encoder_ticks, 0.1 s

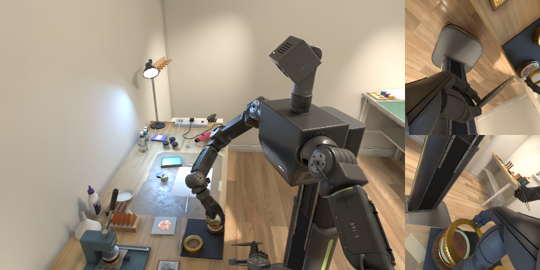R joints 29 44 -65 102 83 -70 -84, 315 -124 830, 0 0 -100, -59 81 0, 74, tips 12 -3 104, 20 83 105, 5 83 105, -9 35 47, -18 35 43. L joints 18 65 -65 115 106 -55 96, 236 120 911, -34 -94 0, 16 -6 99, 2, tips 12 -32 105, 20 -47 105, 5 -46 105, -8 -34 52, -18 -33 47. Torso joints 832. Base. Camera 549 702 1693, -20 -87 -46, -97 24 -3
2373,2554,1310,3210,2993,1250,1089,74,12,-3,104,20,83,105,5,83,105,-9,35,47,-18,35,43,2255,2788,1309,3361,3259,1421,3139,2,12,-32,105,20,-47,105,5,-46,105,-8,-34,52,-18,-33,47,832,0,0,2048

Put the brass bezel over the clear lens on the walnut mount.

2371,2545,1305,3189,2992,1258,1075,59,14,31,102,19,65,106,6,68,104,-9,35,47,-18,35,43,2255,2788,1308,3361,3259,1421,3139,0,13,-36,103,19,-45,105,5,-44,104,-8,-34,52,-18,-33,47,832,0,0,2048
